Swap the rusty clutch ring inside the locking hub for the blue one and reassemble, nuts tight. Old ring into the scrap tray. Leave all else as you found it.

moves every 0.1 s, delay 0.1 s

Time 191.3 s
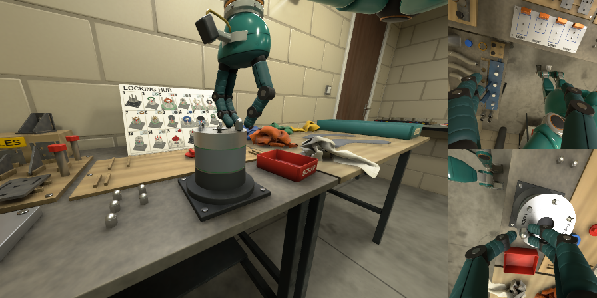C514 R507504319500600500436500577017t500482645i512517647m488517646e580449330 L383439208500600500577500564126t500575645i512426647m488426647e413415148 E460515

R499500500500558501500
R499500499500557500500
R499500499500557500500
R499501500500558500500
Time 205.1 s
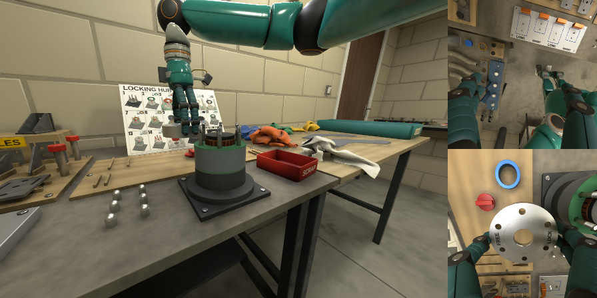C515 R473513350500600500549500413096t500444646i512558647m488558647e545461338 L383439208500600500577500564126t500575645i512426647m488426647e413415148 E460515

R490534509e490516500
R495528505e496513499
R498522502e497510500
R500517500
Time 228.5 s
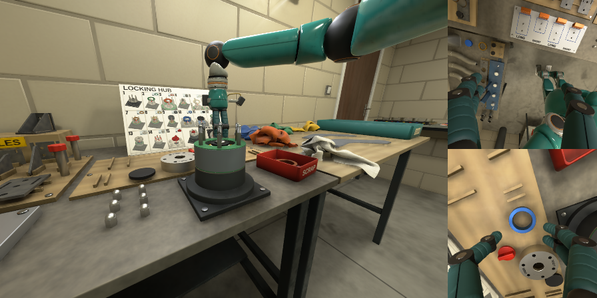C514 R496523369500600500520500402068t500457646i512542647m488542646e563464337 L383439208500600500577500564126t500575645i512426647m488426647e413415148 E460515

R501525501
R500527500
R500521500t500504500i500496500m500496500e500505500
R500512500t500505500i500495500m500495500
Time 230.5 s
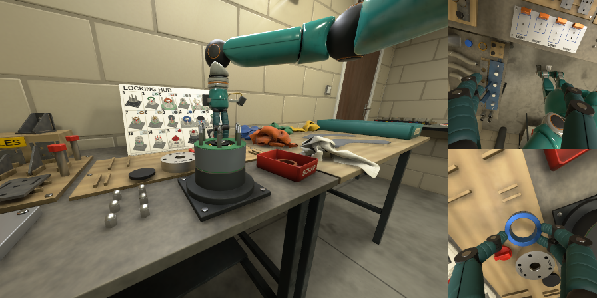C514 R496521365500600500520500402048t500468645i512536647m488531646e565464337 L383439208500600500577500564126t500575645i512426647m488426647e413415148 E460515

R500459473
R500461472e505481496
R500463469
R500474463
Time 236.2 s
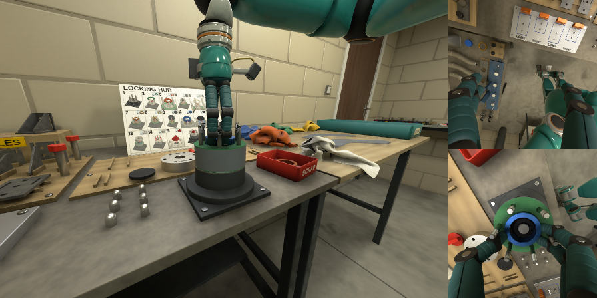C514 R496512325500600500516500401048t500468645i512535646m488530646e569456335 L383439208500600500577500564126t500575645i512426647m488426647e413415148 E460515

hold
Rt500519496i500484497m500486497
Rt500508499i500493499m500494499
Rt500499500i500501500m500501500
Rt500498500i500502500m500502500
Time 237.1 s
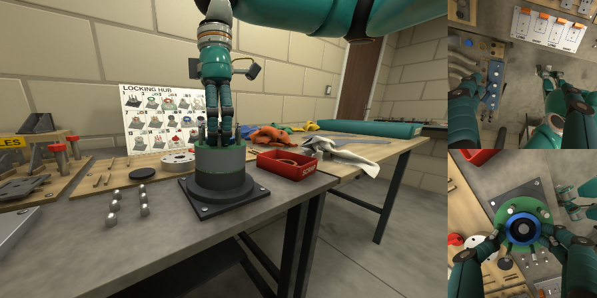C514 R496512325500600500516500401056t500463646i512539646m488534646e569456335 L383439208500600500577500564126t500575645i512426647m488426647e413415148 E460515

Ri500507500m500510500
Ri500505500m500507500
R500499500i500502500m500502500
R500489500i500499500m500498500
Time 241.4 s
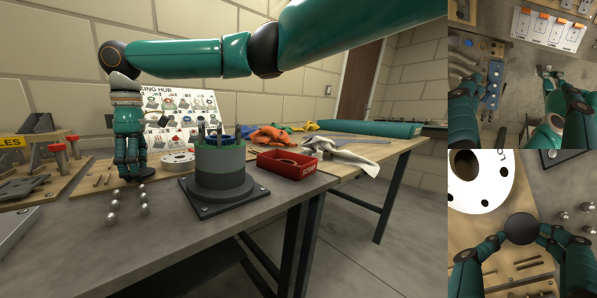C514 R448536336500600500520500402049t500466646i512535647m488529647e522473334 L383439208500600500577500564126t500575645i512426647m488426647e413415148 E460515

R502483500t500514497i500488498m500489497
R506467499
R516460496
R526459494
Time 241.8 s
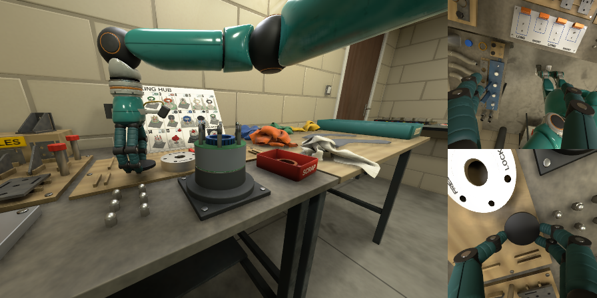C514 R449528336500600500520500402047t500467645i512534647m488528646e524469334 L383439208500600500577500564126t500575645i512426647m488426647e413415148 E460515

R531459494e528476506
R532459493
R532460492
R533463492
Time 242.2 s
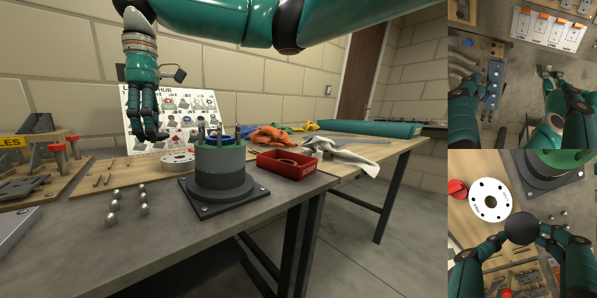C514 R461510333499600500520501402047t500467645i512534647m488528646e536459337 L383439208500600500577500564126t500575645i512426647m488426647e413415148 E460515

R539474491
R545485490
R549494489e547491497
R547499489
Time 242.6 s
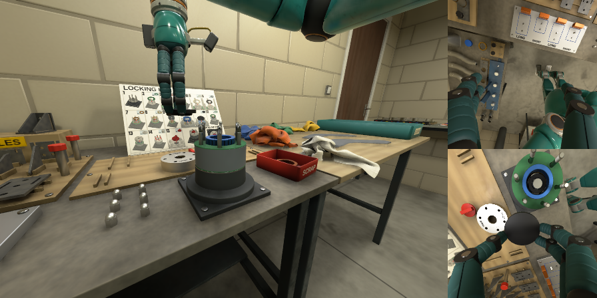C514 R479498328499600500520501402047t500467645i512534647m488528646e551454337 L383439208500600500577500564126t500575645i512426647m488426647e413415148 E460515

R536505492
R523509495
R510507497
R503502499500500499500
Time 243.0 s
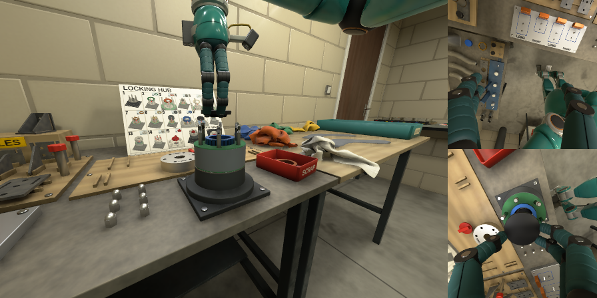C514 R495500324499600500520500402047t500467645i512534647m488528646e568452335 L383439208500600500577500564126t500575645i512426647m488426647e413415148 E460515

hold
hold
hold
R500501500
R500502500
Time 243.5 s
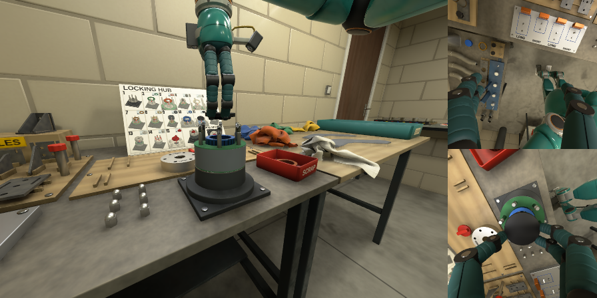C514 R495500324500600500520500402047t500467645i512534647m488528646e568452335 L383439208500600500577500564126t500575645i512426647m488426647e413415148 E460515

R500504500
R500505500
R500506500
R500506500
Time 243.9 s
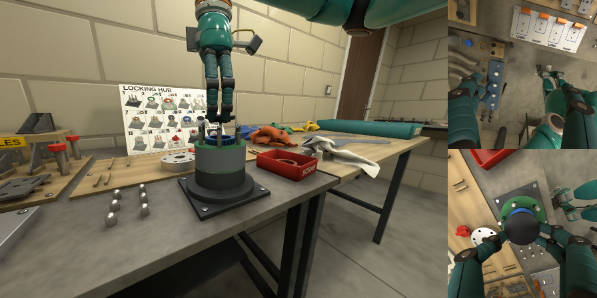C514 R495502324500600500520500402047t500467645i512534647m488528646e568453335 L383439208500600500577500564126t500575645i512426647m488426647e413415148 E460515

R500506500
R500505500
R500505500
R500506500
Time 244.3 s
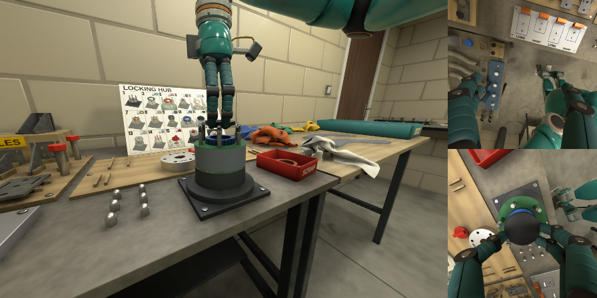C514 R495504324500600500520500402047t500467645i512534647m488528646e569454335 L383439208500600500577500564126t500575645i512426647m488426647e413415148 E460515

R500506500
R500505500
R500505500
R500506500
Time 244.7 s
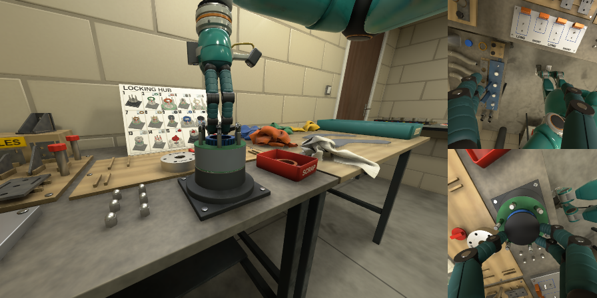C514 R496507324500600500520500402047t500467645i512534647m488528646e569455335 L383439208500600500577500564126t500575645i512426647m488426647e413415148 E460515

R500506500
R500505500
R500505500
R500506500
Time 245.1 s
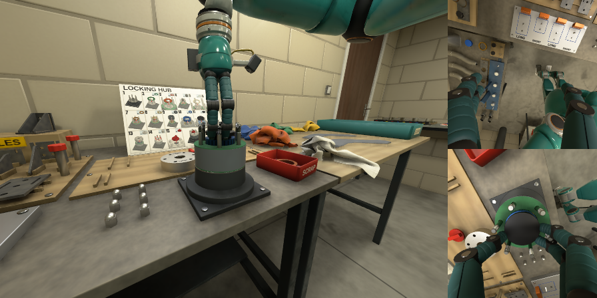C514 R496509324500600500520500402047t500467645i512534647m488528646e569456335 L383439208500600500577500564126t500575645i512426647m488426647e413415148 E460515

R500505500
hold
R500500500
hold
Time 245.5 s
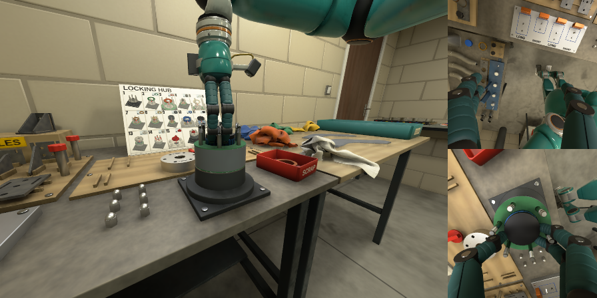C514 R495511324500600500520500402047t500467645i512534646m488528646e569456335 L383439208500600500577500564126t500575645i512426647m488426647e413415148 E460515

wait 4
Rt500509499i500492499m500493499
Rt500502500i500498500m500498500
Rt500499500i500501500m500501500
Rt500498500i500503500m500503500
Rt500497500i500504500m500504500
Rt500495500i500506500m500507500
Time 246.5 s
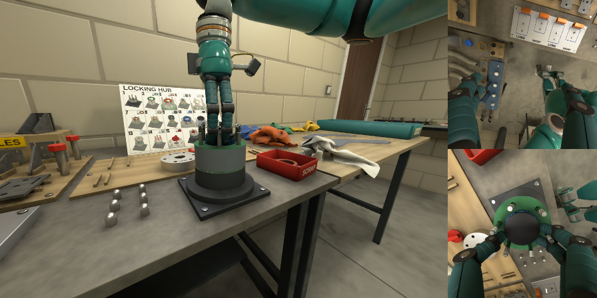C514 R495511324500600500520500402051t500464646i512536647m488530646e569456335 L383439208500600500577500564126t500575645i512426647m488426647e413415148 E460515

Rt500493500i500508500m500512500
Rt500495500i500506500m500510500
Rm500506500
Ri500501500
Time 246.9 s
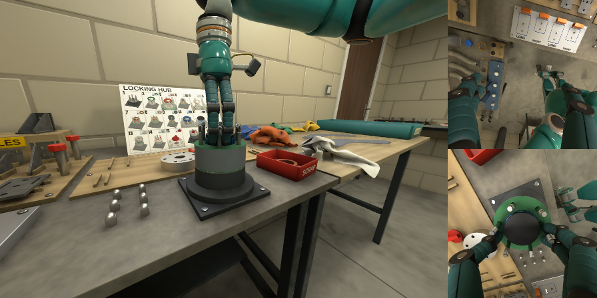C514 R496511324500600500520500402066t500458646i512543647m488540646e569456335 L383439208500600500577500564126t500575645i512426647m488426647e413415148 E460515

R500496500
R500483500
R498472503500499500500t500494500i500506500m500507500
R490471510500495500500t500485500i500514500m500515500
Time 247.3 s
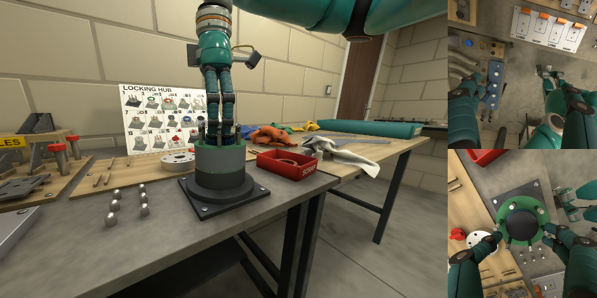C514 R495506324500600500520500402067t500458646i512544647m488541646e569455335 L383439208500600500577500564126t500575645i512426647m488426647e413415148 E460515

R481477519500491500500t500478500i500523500m500522500
R473487529500487500500t500481500i500520500m500521500
R469498534500485500500t500486500i500512500
R468504535500485500500e467506504
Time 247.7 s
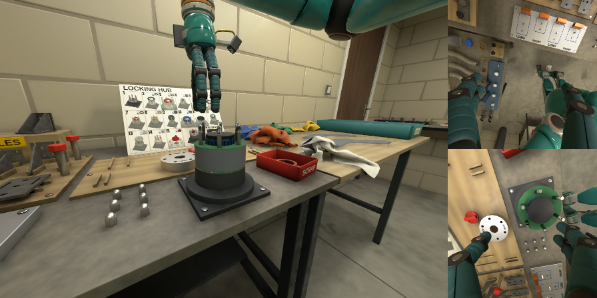C514 R486498334500600500535500406111t500436646i512566647m488563647e561454336 L383439208500600500577500564126t500575645i512426647m488426647e413415148 E460515

R469511532501487500500e470506502
R474524527501492500500
R480535522
R484542518
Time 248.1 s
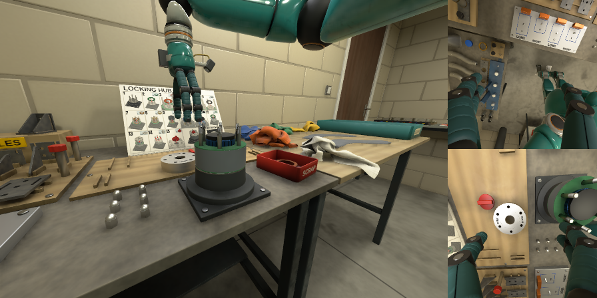C514 R474505347501600500549499413119t500431646i512568647m488567647e548458338 L383439208500600500577500564126t500575645i512426647m488426647e413415148 E460515

R485537515
R489528512
R493518508
R497509503
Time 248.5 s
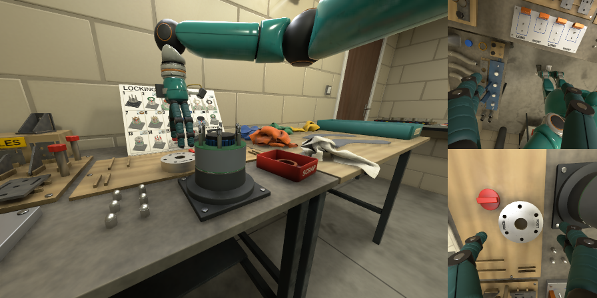C514 R469520354501600500549500413119t500431646i512568647m488567647e541466338 L383439208500600500577500564126t500575645i512426647m488426647e413415148 E460515

hold
hold
R500509500
R500520501
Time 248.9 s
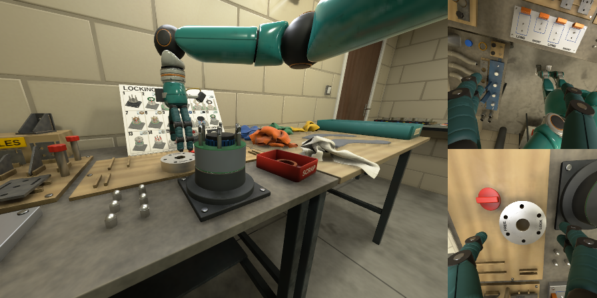C514 R468521354500600500549500413119t500431646i512568647m488567647e541467338 L383439208500600500577500564126t500575645i512426647m488426647e413415148 E460515

R500524500
R500522500500501501500e501507501
R500519500
R500515500500500500500t500504500i500497500m500496500
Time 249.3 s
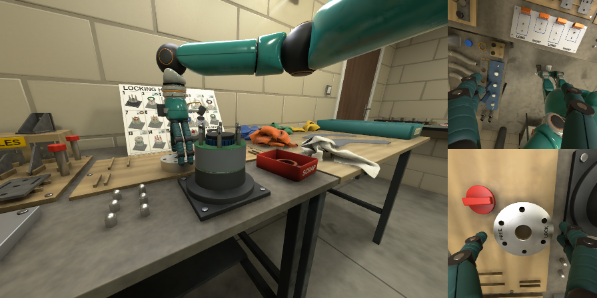C514 R468531354500600500548500412119t500431646i512568647m488567647e541470338 L383439208500600500577500564126t500575645i512426647m488426647e413415148 E460515

R500508500t500505500i500496500
Rm500496500
Rt500503499i500497499m500496499
R500500500i500497500m500496500
Rt500502500i500496500m500496500
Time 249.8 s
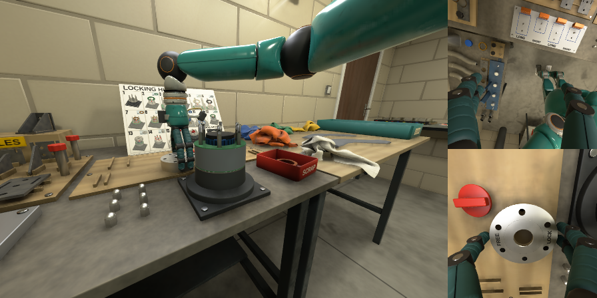C514 R468534354500600500549500413107t500437645i512562647m488560646e541472338 L383439208500600500577500564126t500575645i512426647m488426647e413415148 E460515

Rt500503500i500496500m500495500
Rt500503500i500496500m500499500
Rt500504500i500496500
Rt500503500i500496500m500501500
Rt500499500i500501500m500499500
Rt500510501i500492501m500490501
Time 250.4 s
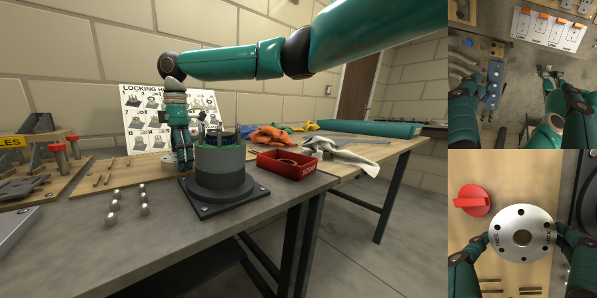C514 R468534354500600500548500413100t500441646i512558647m488558646e541472338 L383439208500600500577500564126t500575645i512426647m488426647e413415148 E460515

Rt500521501i500483501m500481501
Rt500530500i500476501m500476501
R500497500
R501484499t500531499i500476500m500476500
R502468498
R506457494
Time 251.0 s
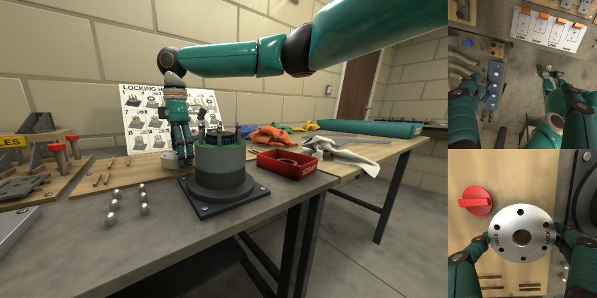C515 R469530354500600500548500413097t500442646i512556647m488556647e541471338 L383439208500600500577500564126t500575645i512426647m488426647e413415148 E460515

R511453489t500531498
R514452487
R514454486e513475498
R516458483
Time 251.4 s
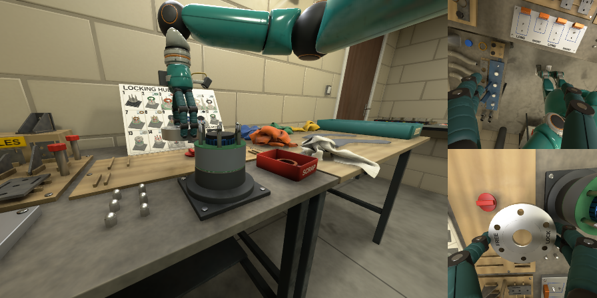C514 R473510349500600500548500413096t500442646i512556647m488556647e546463338 L383439208500600500577500564126t500575645i512426647m488426647e413415148 E460515

R520463480
R527479474
R532491469
R535498467
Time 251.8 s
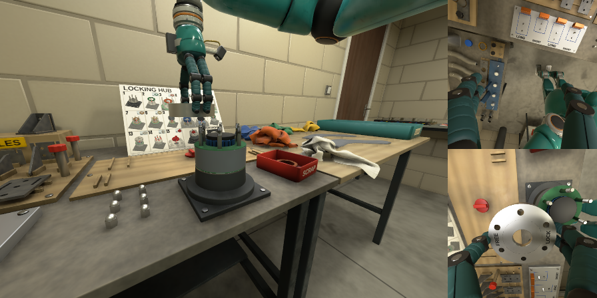C514 R483498339500600500548501412096t500442646i512556647m488556647e555455337 L383439208500600500577500564126t500575645i512426647m488426647e413415148 E460515

R533499468
R526502474
R518502481e518494495
R509501490
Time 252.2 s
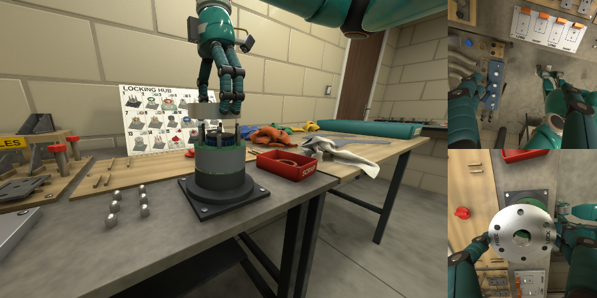C514 R496498326500600501548501413096t500442646i512556647m488556647e568454335 L383439208500600500577500564126t500575645i512426647m488426647e413415148 E460515

hold
hold
hold
hold
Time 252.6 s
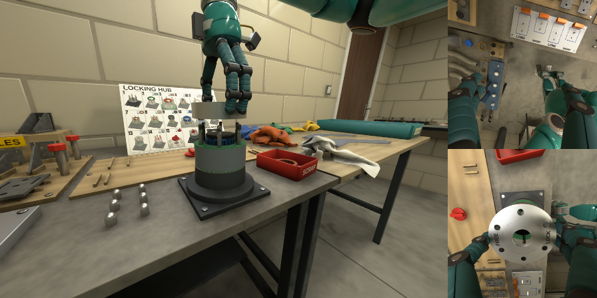C514 R497498325500600500548500412096t500442646i512556647m488556647e570452334 L383439208500600500577500564126t500575645i512426647m488426647e413415148 E460515

R501500499
R501501499500499500500
R501503499
R500504500
R500504500
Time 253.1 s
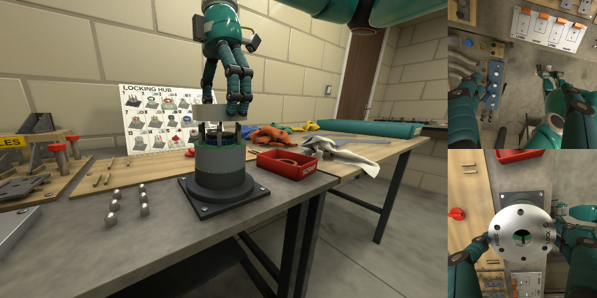C514 R498499324500600500549500413096t500442646i512556647m488556647e571452334 L383439208500600500577500564126t500575645i512426647m488426647e413415148 E460515

R500504500
R500505500
R500505500
R500504500
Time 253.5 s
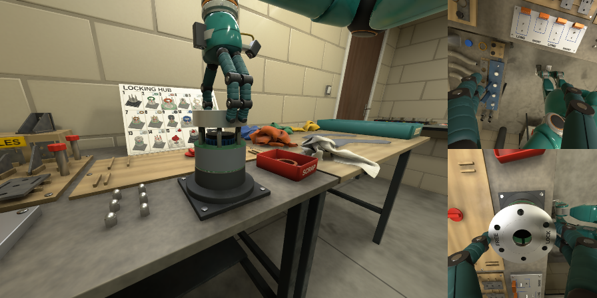C514 R498502324500600500549500413096t500442646i512556647m488556647e571453334 L383439208500600500577500564126t500575645i512426647m488426647e413415148 E460515

R500504500
R500504499
R500505499
R500505500
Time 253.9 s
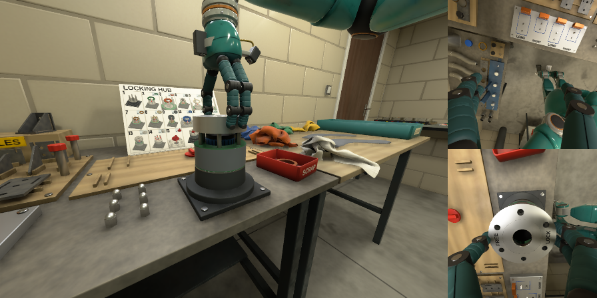C514 R498504324500600500549500413096t500442646i512556647m488556647e571454334 L383439208500600500577500564126t500575645i512426647m488426647e413415148 E460515

R500505500
R500504500
R500504500
R500504500
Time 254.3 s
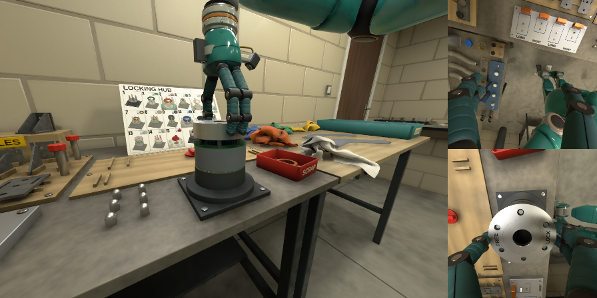C514 R498507324500600500549500413096t500442646i512556647m488556647e571455334 L383439208500600500577500564126t500575645i512426647m488426647e413415148 E460515

R500505500
R500505500
R500504499
R500504499
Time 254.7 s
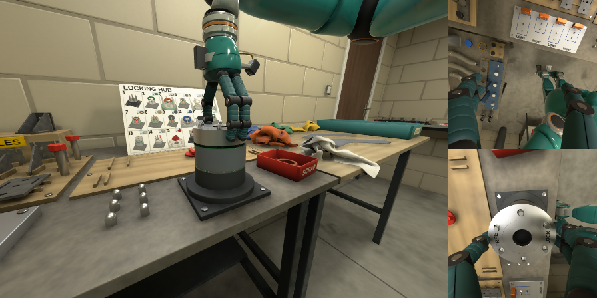C514 R498509325500600500549500413096t500442646i512556647m488556647e571456335 L383439208500600500577500564126t500575645i512426647m488426647e413415148 E460515

R500503500
R500502500
hold
R500499500
hold
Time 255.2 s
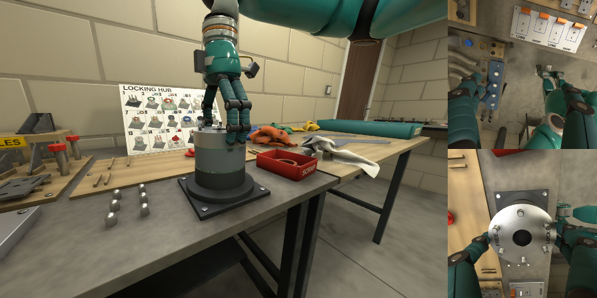C514 R498510324500600500549500413096t500442646i512556647m488556647e571457335 L383439208500600500577500564126t500575645i512426647m488426647e413415148 E460515

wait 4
Rt500529499i500478500m500477500
R500500500t500514501i500489501m500489501
Rt500499500i500501500m500501500
Rt500498500i500502500m500502500
Rt500498500i500503500m500503500
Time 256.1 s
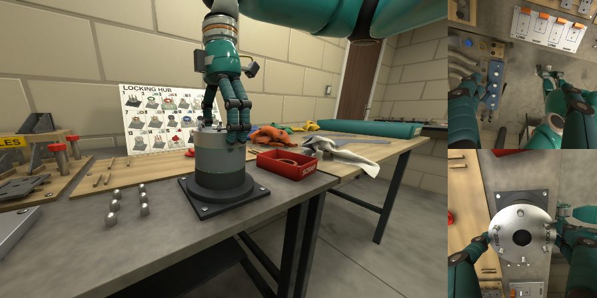C514 R498510324500600500549500413099t500440646i512557647m488557647e571457335 L383439208500600500577500564126t500575645i512426647m488426647e413415148 E460515

Rt500497500i500503500m500503500
Rt500492500i500508500m500508500
Rt500493500i500506500m500506500
Rt500496500
hold
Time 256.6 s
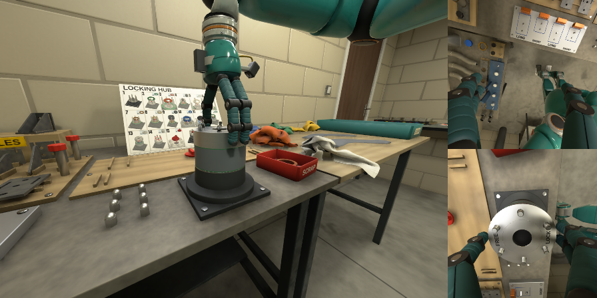C514 R498510324500600500549500413114t500433645i512564647m488564647e571457335 L383439208500600500577500564126t500575645i512426647m488426647e413415148 E460515

Rt500503500i500501499
R500493500t500514500i500492499m500492500
R500482500i500489500m500489500
R499475500i500488500m500489500
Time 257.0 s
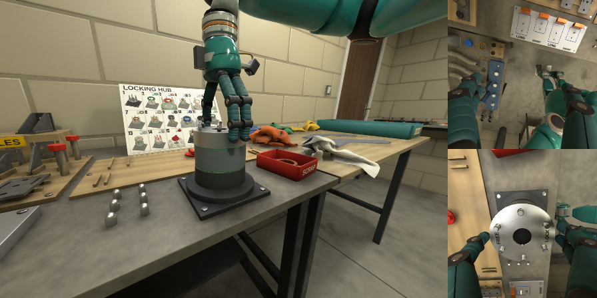C514 R498508324500600500549500413104t500440646i512561647m488561647e571456335 L383439208500600500577500564126t500575645i512426647m488426647e413415148 E460515

R496474499t500494500i500488500m500489500
R489479498500507500500t500490500i500489500m500489500
R480487496500518500500t500491500i500488500m500489500
R474494495500524500500i500488500m500489500
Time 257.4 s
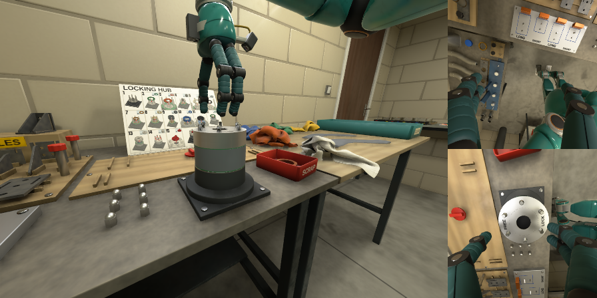C514 R494498324500600500542500409093t500437646i512547647m488548647e568453335 L383439208500600500577500564126t500575645i512426647m488426647e413415148 E460515

R472498495500525500500i500488500m500488500
R472500495500524500500i500488500m500488500
R473501495500523500500i500488500m500488500e472497501
R473504495500523500500i500488500m500488500
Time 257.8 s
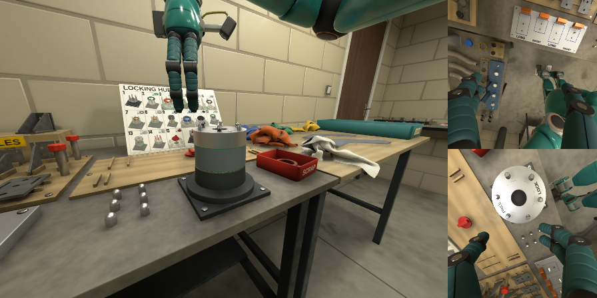C514 R482497322500600500506500400082t500435646i512533647m488534647e555453337 L383439208500600500577500564126t500575645i512426647m488426647e413415148 E460515

R473506495500524500500i500488500m500487500
R474510495500523500500i500488500m500487500
R476513495500521501500t500516500i500498499m500498499
R478516495500520501500t500527500i500492497m500493497
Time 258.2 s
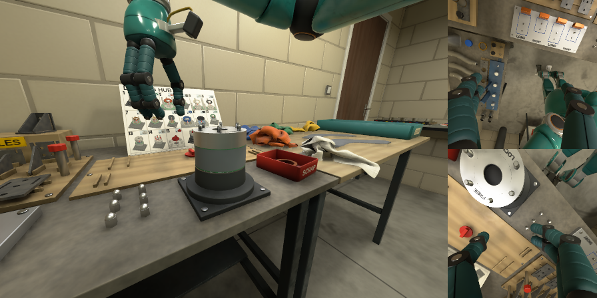C514 R470501320501600500471500404068t500435646i512520647m488520647e543454337 L383439208500600500577500564126t500575645i512426647m488426647e413415148 E460515

R479518495500520500500t500515500i500497500m500497500
R479519496500520500500t500514500
R480519496500519501500t500511499
R480519496500519501500
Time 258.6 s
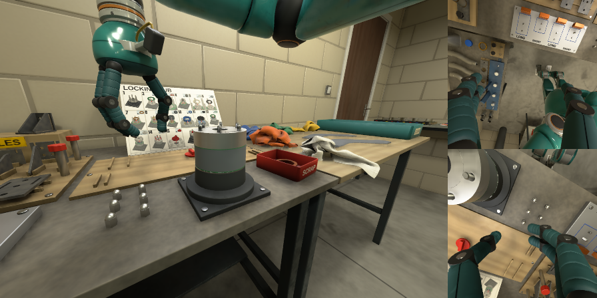C514 R461509318501600500444500417042t500457646i512517646m488517647e533457336 L383439208500600500577500564126t500575645i512426647m488426647e413415148 E460515

R480519496500519500500t500512500e481505496
R481520496500520500500t500512500
R483521496500521500500t500512500
R487523497500517501500t500512500
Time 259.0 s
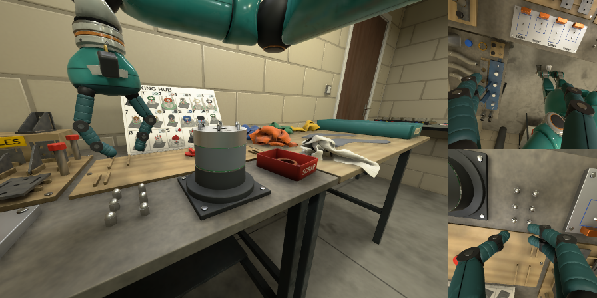C514 R452517316500600500421500438027t500472646i512516647m488517647e525460334 L383439208500600500577500564126t500575645i512426647m488426647e413415149 E460515

R491526498500510500500t500509497i500493497m500492497
R495525499500505500500t500503500i500501500m500499500
R498523500500503501500t500505499i500497499m500496499
R500516500501502501500t500511497i500493498m500493498
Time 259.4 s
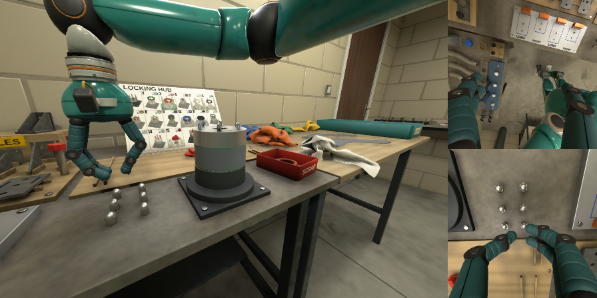C514 R449528315501600500413500450015t500482644i512514646m488513646e521466333 L383439208500600500577500564126t500575645i512426647m488426647e413415148 E460515

R501507499t500501500i500499500m500500499
R500501500500500500500t500497501i500504501m500505501
Rm500507502
hold
